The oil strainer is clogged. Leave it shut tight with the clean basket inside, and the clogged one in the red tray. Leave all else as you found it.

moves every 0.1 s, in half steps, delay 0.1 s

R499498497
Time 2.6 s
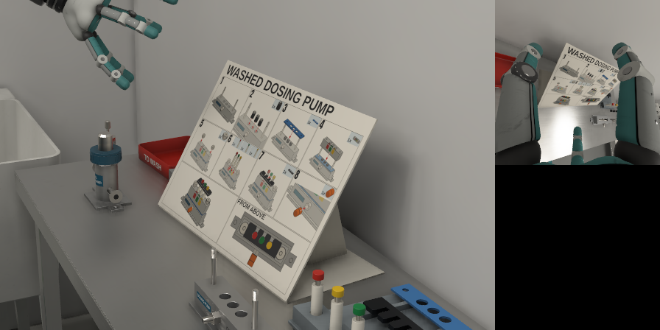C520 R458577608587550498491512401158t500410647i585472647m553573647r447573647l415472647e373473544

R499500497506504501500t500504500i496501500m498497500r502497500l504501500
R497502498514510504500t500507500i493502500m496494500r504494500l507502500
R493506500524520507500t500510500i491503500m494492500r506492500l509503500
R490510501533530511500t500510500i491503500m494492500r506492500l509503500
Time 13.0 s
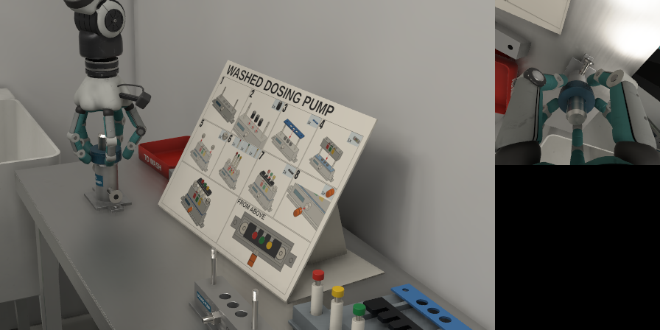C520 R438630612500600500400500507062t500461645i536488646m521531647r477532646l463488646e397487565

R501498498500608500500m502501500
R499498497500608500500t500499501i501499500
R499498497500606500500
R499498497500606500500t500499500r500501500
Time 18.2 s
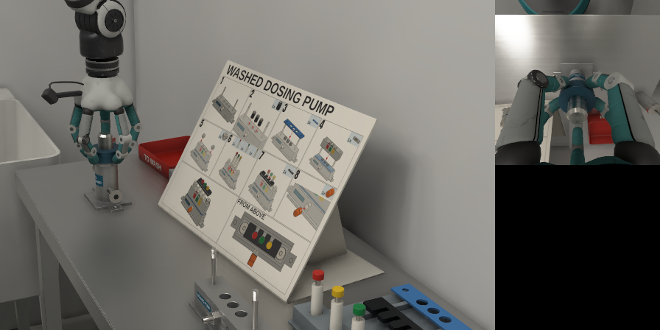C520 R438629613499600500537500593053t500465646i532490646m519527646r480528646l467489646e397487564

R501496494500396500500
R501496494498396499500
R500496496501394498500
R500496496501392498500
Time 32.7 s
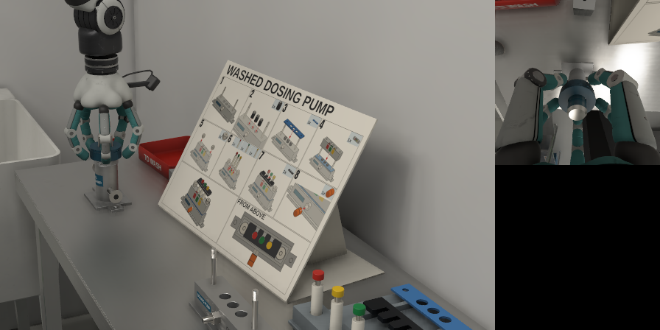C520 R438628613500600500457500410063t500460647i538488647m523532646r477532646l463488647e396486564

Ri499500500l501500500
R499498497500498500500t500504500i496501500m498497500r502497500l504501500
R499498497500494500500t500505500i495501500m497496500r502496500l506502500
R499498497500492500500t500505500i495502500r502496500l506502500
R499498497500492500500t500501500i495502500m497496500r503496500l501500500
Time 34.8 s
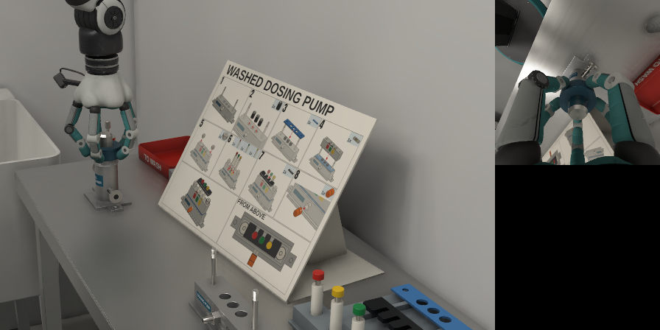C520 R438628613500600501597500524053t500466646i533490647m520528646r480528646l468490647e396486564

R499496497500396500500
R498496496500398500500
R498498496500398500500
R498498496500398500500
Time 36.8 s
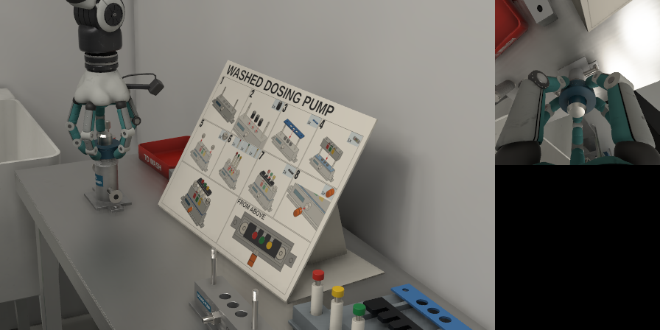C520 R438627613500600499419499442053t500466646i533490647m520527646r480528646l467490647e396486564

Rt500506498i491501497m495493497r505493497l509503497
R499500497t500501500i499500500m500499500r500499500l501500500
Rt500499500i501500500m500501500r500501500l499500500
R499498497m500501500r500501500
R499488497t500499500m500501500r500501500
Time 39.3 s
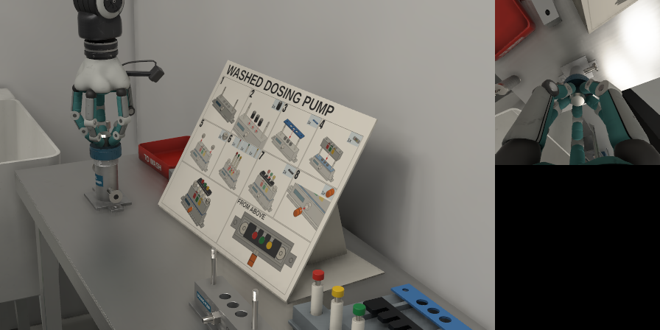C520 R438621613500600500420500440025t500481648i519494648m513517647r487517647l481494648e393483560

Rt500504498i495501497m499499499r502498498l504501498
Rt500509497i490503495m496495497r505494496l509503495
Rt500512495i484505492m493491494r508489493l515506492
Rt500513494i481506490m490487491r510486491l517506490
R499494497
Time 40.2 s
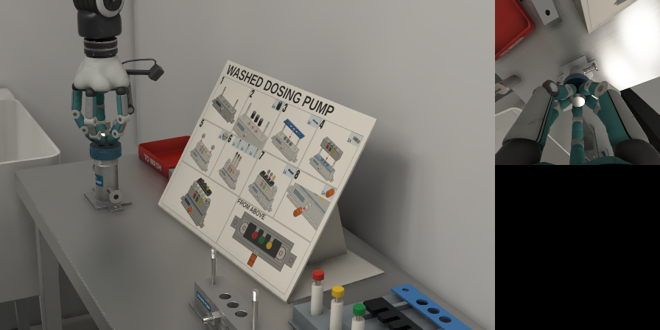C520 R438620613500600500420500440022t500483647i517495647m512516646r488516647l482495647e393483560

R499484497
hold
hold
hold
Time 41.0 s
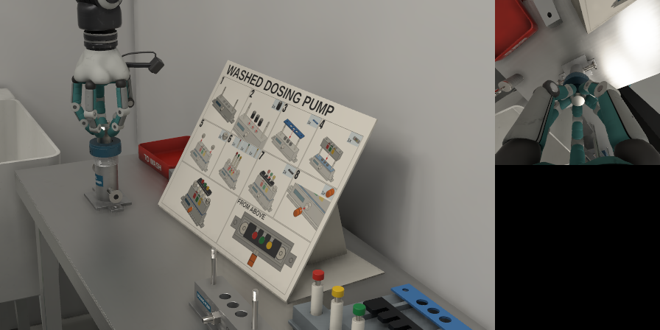C520 R438617613500600500419500441022t500483647i517494647m512516646r488516647l482495647e391482558

R501448491500530500500
R501458475500534500500i484507490l516505491
R504478455500538500500
R505492442500538500500
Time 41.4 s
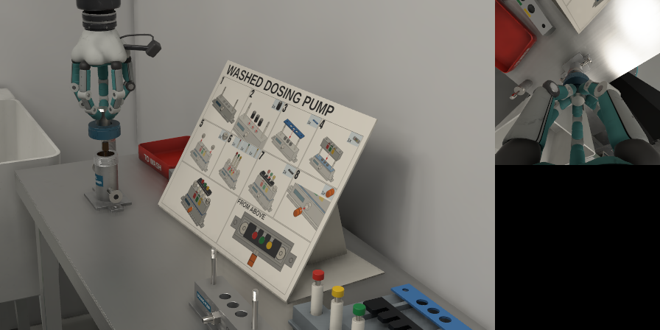C520 R438608611500600499409500460022t500483647i517494647m512516646r488516647l483495647e387478553

R505496435500538500500
R505500435500538500500
R503504437500538500500
R504512444500538500500
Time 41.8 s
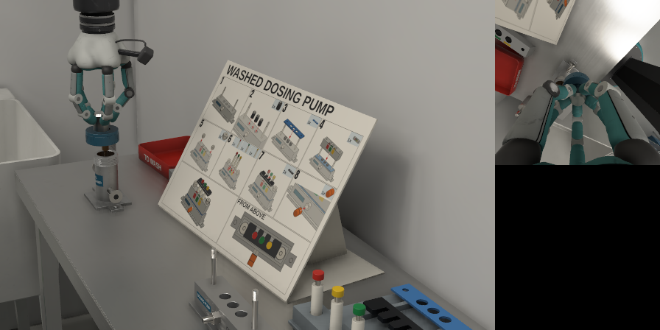C520 R439607598500600500401500488022t500483647i517495647m512516646r488516647l482494647e385476546

R503520453500538500500
R501532463500538500500
R501542472498538499500
R500552481498536499500
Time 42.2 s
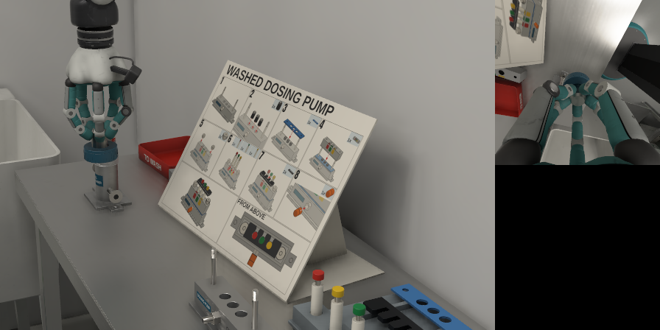C520 R440612588500600500401500517022t500483647i517495647m512516646r488516647l482494647e386476544

R501556487500536500500
R502560489500538500500
R502560489500538500500
R499560490500536500500
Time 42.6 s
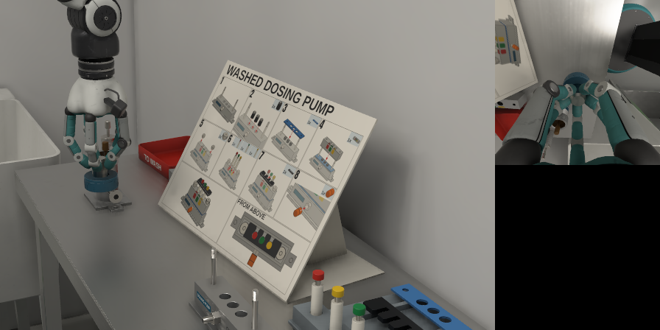C520 R441625585500600499410500544022t500483647i517495647m512516646r488516647l483494647e394479549

R499556490501534498500
R498548492501528498500
R498540492500518500500
R499532495500508500500
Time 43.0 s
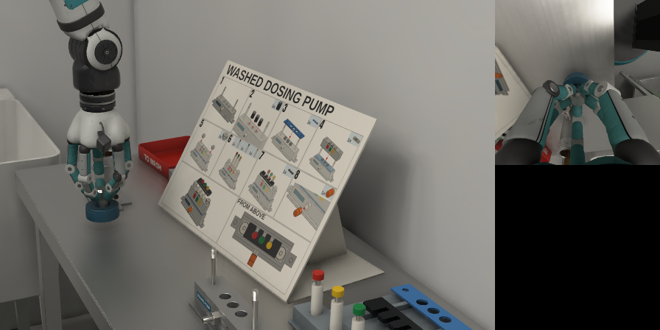C520 R441638583500600499424500565022t500483647i517495647m512516646r488516647l483494647e402485555

R499524497t500511494i484506491m490487491r511486490l516506491
R498512499
hold
R499502497
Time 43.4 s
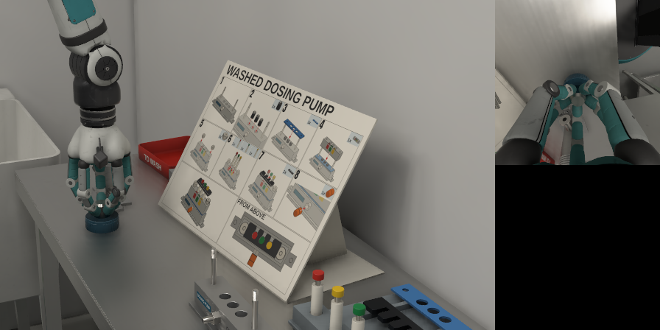C520 R441643583500600499427500568022t500483647i517495647m511516646r488516647l483494647e406488557

hold
R499498497
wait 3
R499498497
hold
hold
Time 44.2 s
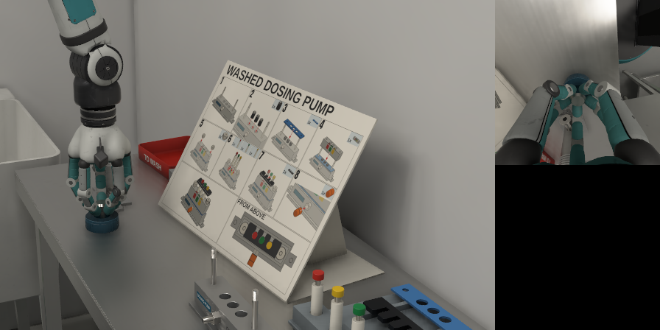C520 R441643583500600499426500568022t500483647i517495647m511516646r488516647l482494647e406488557

Rl515507491
Rt499510495i485506492r510486491l514506492
R499500497500498500500t500505497i493503496m495494496r505493496l507503496
R497502498500496500500t500499500i499500500m500500501r501500500l500499500
R497502498500496500500i501500500m500501500r500501500
Rm500501500r500501500l499500500
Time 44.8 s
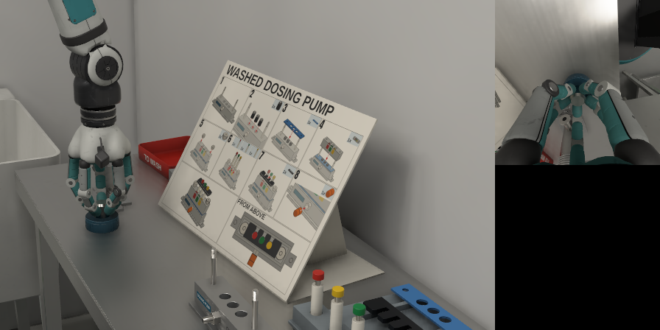C520 R441643583500600499425500566024t500481647i518494648m512517647r487517647l481494647e406488558

R499502497t500500499i501500499m500501499r500500499
Rt500499499i501500499m501501499r499501499l499500499
R499488497t500494499i506498499m503504499r497504499l495499499
R499468497501502498500t500493500m504504500r496505500
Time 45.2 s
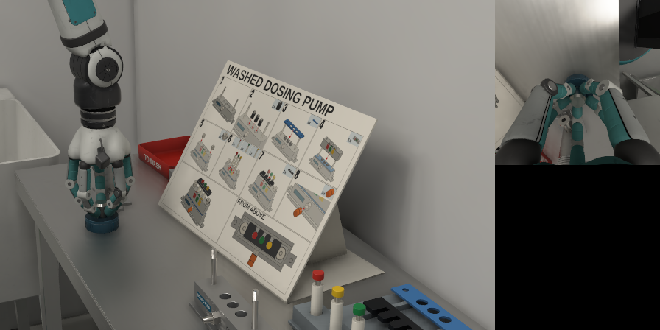C520 R441643583500600499425500566027t500480646i519494647m513518646r486518646l480493647e406489558

R498442499505508496500t500495500m503503500r498503500
R496416502508512491500i502500500m501500500r500500501
R494404510514514485500m499499500
R495404520519516481500t500501500
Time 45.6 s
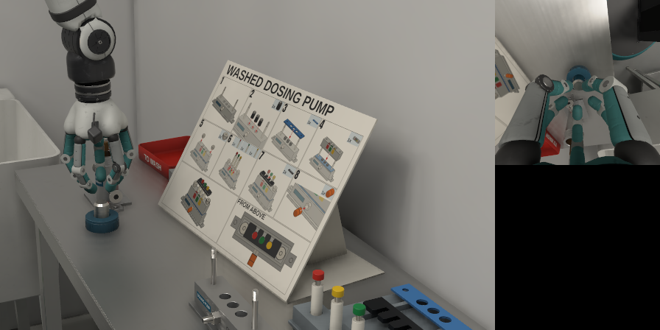C520 R441629584505600503429501571037t500474646i524492647m516521646r484522647l476493646e397481551

R494424541521518480500
R491450565525518482500
R490478583528518484500l501500500
R490498590528516489500
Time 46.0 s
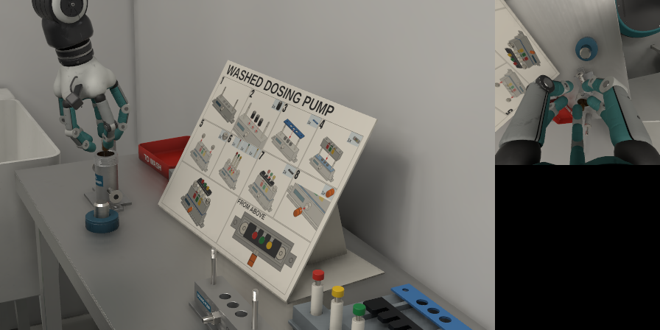C520 R439615596521596519439498580035t500475646i524493647m515520646r485521647l476492646e381474542

R492506579526510492500
R492506559519508495500
R495504532511504497500i499500500
R495502511
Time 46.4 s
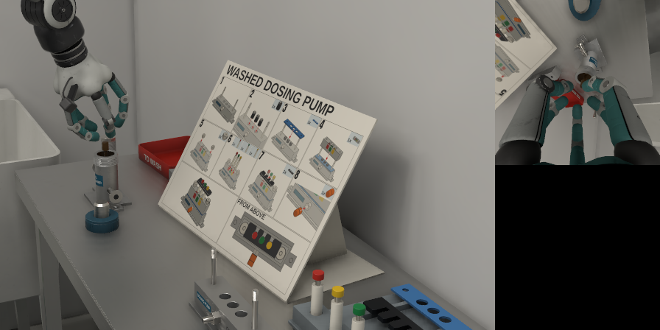C520 R438616612528591532446488583035t500475646i524493647m515520646r485521647l477493646e382475547

R497500501503500499500
hold
hold
R499500497t500499500m501501500r501499499
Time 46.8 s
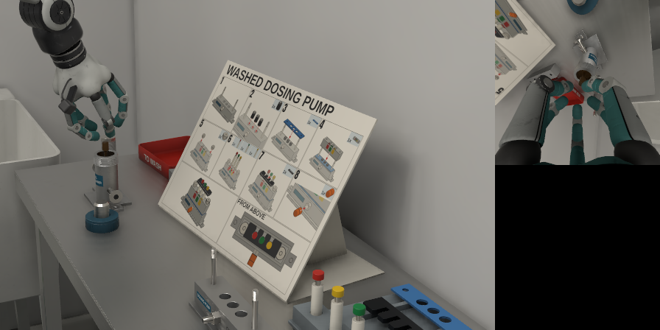C520 R438616613528590533446487583035t500475646i523493646m515520646r485521647l477493646e383476548

R499514497t500503500i497501500m498498500r503496499l503501500
R499530497t500504500i495501500m498497500r504495499l504501500
R499538497r503496500l504501500
R500534496t500504500i495501500m498497500r503497500l504501500
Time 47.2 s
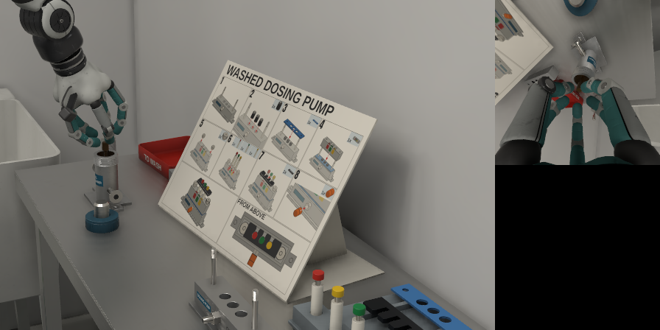C520 R437621613528590533446487583028t500478646i520493647m513519646r487517646l479493646e385477550

R500520496t500504500i495502500m498497500r503497500l504501500
Rt500504500i495502500m498497500r503496500l504501500
R499498497t500504500i495502500m498497500r503496500l504501500
Rt500504500i495502500m498497500r503496500l505502500
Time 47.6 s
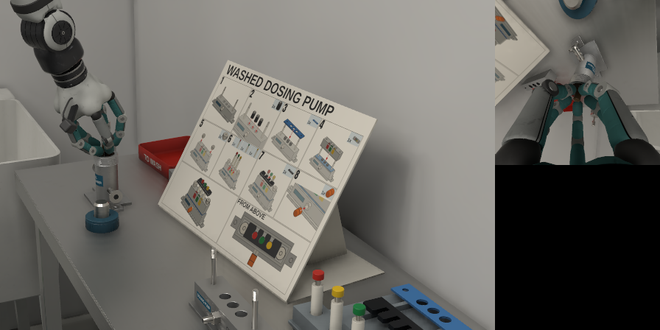C520 R438625612528590533446487583019t500483646i515495647m511516646r491513647l483494647e388479554

Rt500504500i495502500m497497500r503496500l505502500
Rt500504500i498501499m497496500r503495500l505502500
Rt500504500i499500499m497496500r500499499l500500499
Rt500499500m497496500
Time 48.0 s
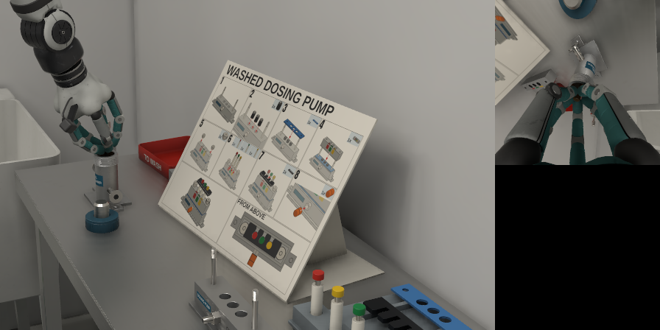C520 R438625612528590533446487583011t500487647i513496648m508512647r492511648l487496648e388479554

Rt500499500i499500499m497496500
Rt500502499i497501498m499499499r502496498l503501499
Rt500507497i493503496m497496496r505493496l508503496
Rt500509496i489504494m495492494r508490494l512504494
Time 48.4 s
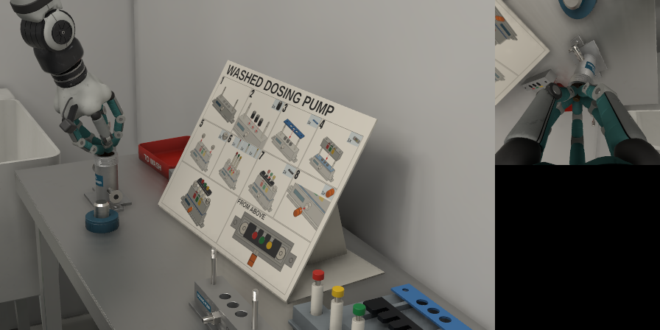C520 R438625612528590533446487583010t500487647i512496647m507510647r492511647l486495647e388479554

Rt500509495i487504493m493490493r509489493l513504493
Rr508489493
Ri488503493
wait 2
R499484497
R499466497
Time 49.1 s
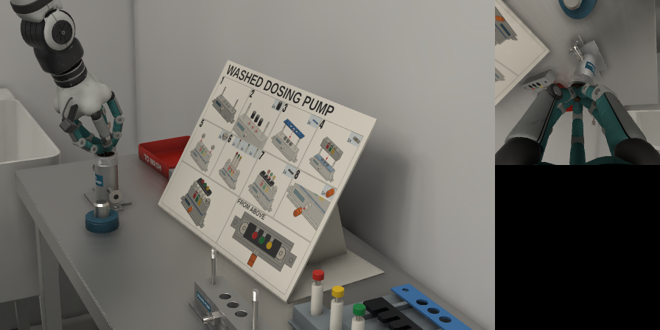C520 R438624612528590533446487583008t500489646i511497646m507509646r493510647l488496646e388479554

R499444497
R499430497
R499424497
R503424502
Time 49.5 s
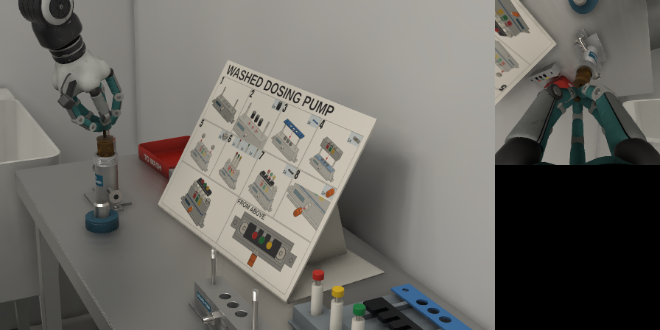C520 R437612612528590533446487583008t500489646i511497646m507509646r493510647l488496646e381475546

R518438525499500502500
R534456551
R548478571498498503500
R553490582
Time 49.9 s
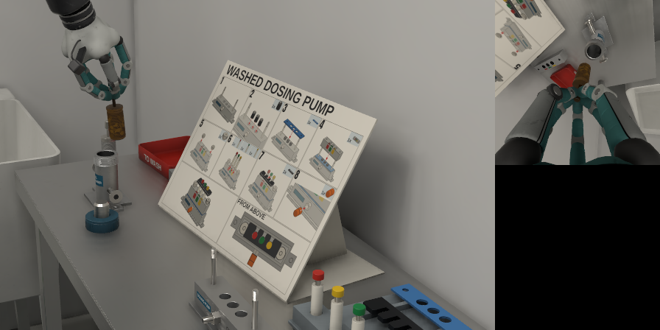C520 R442600620527591532446487583008t500489646i511497646m507509646r493510647l488496646e377473542

R556496585499498502500
R554496584499498502500
R555498583499498502500
R553504582497498501500
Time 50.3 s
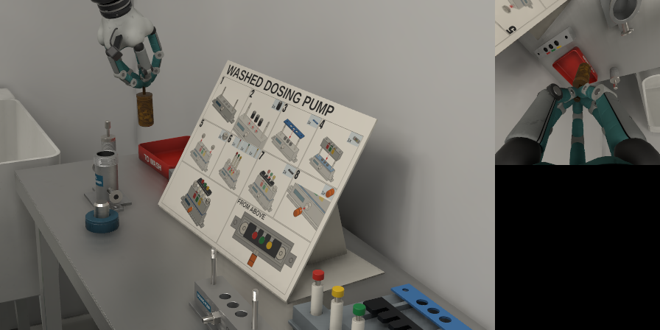C520 R455600639524592531445487582008t500489646i511497646m507509646r493510647l488496646e387479555

R550518580496498502500
R547536573498498503500
R537556558499498502500
R527566540500498500500
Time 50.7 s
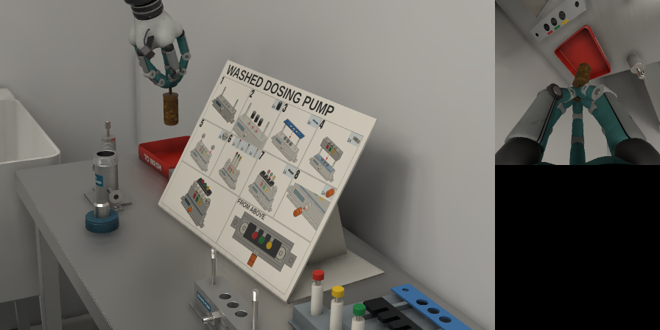C520 R465606657522593528444488582008t500489646i511497646m507509646r493510647l488496646e398490570

R515558521500498500500
R506542509500498500500
R502520501
hold
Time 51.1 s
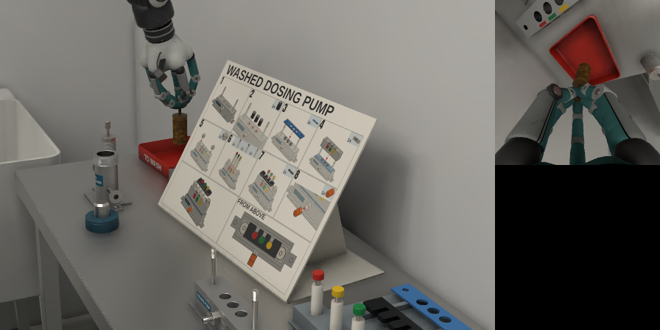C520 R469618662521594527443489581008t500489646i511497646m507509646r493510647l488496646e404500578

hold
Rt500509495i489502494m493490493r506489493l511503494
hold
R499504497
R500516496497500501500
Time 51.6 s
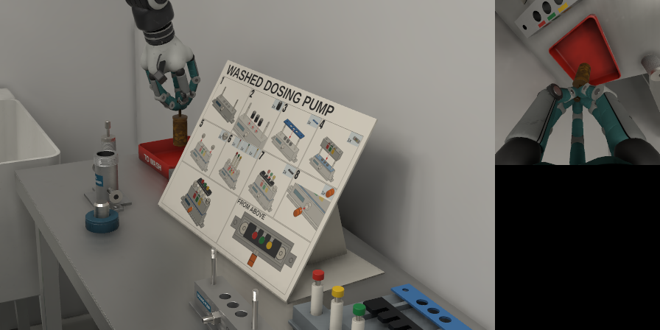C520 R469618662521594528443489581007t500489646i511496646m507509646r493510647l488496646e404500578

R499530495
R498538496499502502500
R498536496499502502500
R499528497
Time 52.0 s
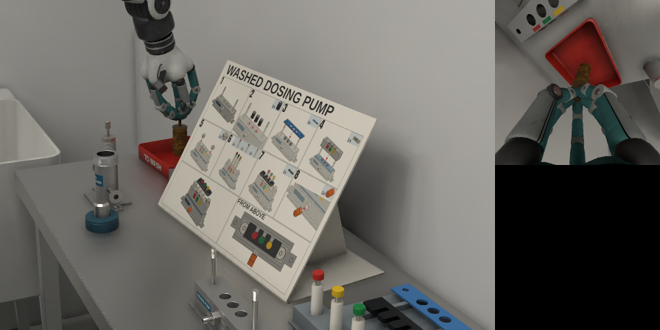C520 R469624661520594526443490582007t500489646i511496646m507509646r493510647l488496646e406503580

R499516497
hold
hold
R499498497500496500500t500507496i492502496m495493495r505492495l508502496
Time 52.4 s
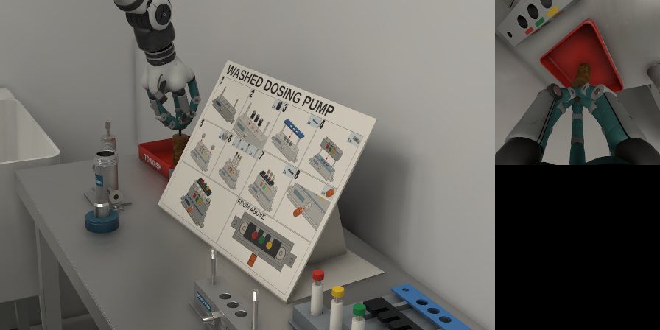C520 R469629661520594526443490582007t500489646i511496646m507509646r493510647l488496646e407506582

R499498497498494499500t500502499i497501499m498497499r502497499l503501499
R499498497498496499500t500499500i501500500m500501500r500501500l499500500
hold
Rm501501499r500500499
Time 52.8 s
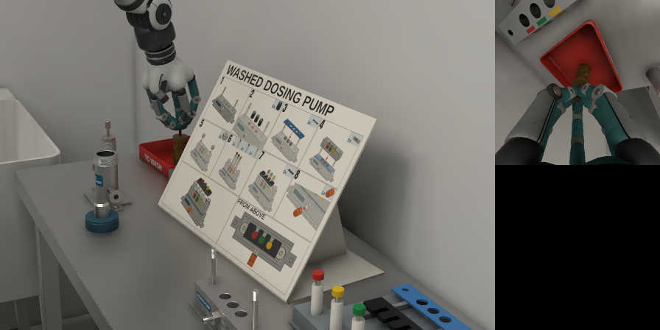C520 R469629661520595526441491580009t500487647i512496647m507510647r492511647l487496647e407506582

Rt500499499i501499499r499500499l499500499
Rt500497500i503499500m502502500r498502500l497499500
R498496496t500492500i507497500m504505500r496506500l493498500
R497482493t500490500i509497500m506508500r494508499l491497500
R495462492502502501500t500492500i508497500m505507501r495507500
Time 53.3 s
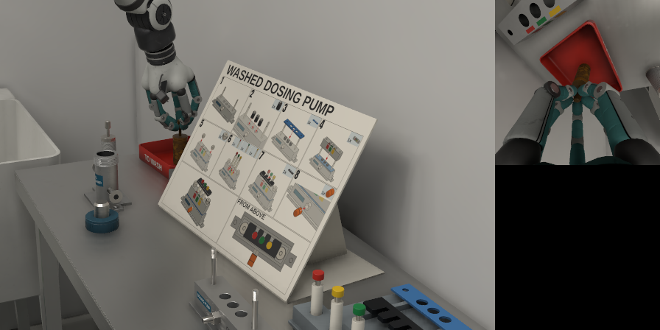C520 R468629661520595525441491580017t500483646i515495646m509513646r490513647l484495646e407506582

R485440493503502499500
R473428495507500497500m502503501
R443440498510494495500
R417462498512488491500
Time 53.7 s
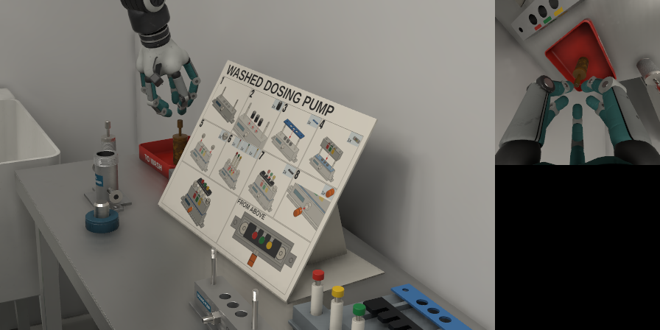C520 R465618660521594528441489580033t500476646i523492646m514519647r486520647l477493646e403498577

R402484496513486489500
R400498495514486492500
R405514494514486492500
R415524493514486492500
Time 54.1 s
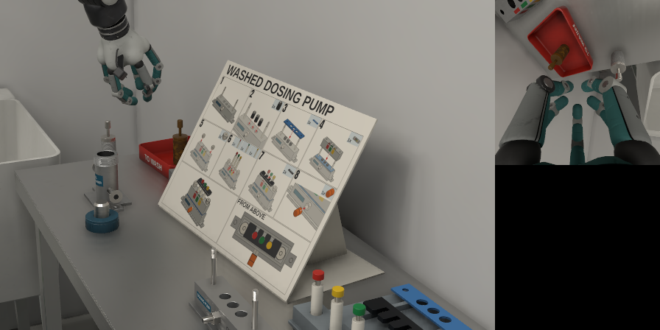C520 R446613661524589539433486573034t500476646i523492646m515520647r485520647l477492646e392489571

R438530495510490495500
R463526496507494497500
R480516497504496498500
hold
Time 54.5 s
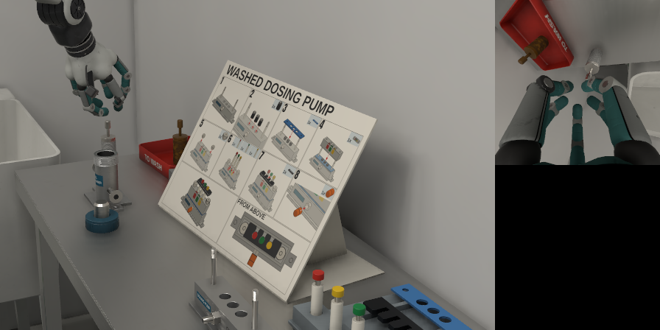C520 R432619660525584548427484567034t500476646i523492646m515520647r485520647l477492646e387487572

hold
hold
hold
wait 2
R499510497t500503500i498501500m498496499r502497500l502501500
